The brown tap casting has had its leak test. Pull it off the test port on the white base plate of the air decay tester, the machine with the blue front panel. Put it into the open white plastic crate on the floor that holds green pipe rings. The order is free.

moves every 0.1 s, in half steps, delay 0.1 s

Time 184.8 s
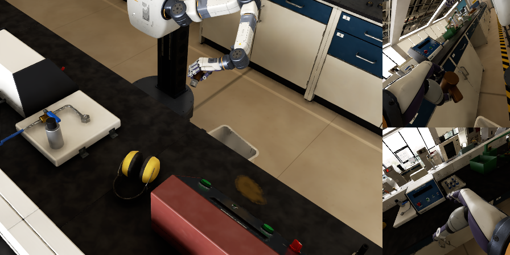C544 R395703696518552416402503481096t515488623i521606624m504606625r487607622l472604602e342702778 L521776620458590510590543488033t511479624i522432625m504430626r487433621l473412610e577712681

L548540531495534486500e497504486
L548540531495536486500t501484497m500505499r499501500
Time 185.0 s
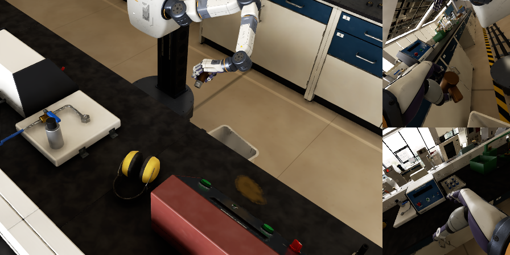C544 R395703696518552416402503481096t515488623i521606624m504606625r487607622l472604602e342702778 L527781624464592513589538476033t511479624i522432625m504430626r487433621l473412610e576712680

L548538531495536486500
L548536527495534486500
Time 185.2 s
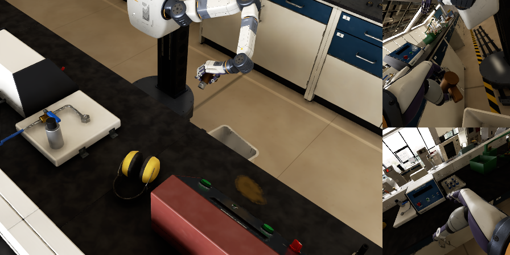C544 R395703696518552416402503481096t515488623i521606624m504606625r487607622l472604602e343702778 L534786628472595516586532460033t511479624i522432625m504429626r487433621l473412610e576713678

L548538527495536488500
L546538527495536488500
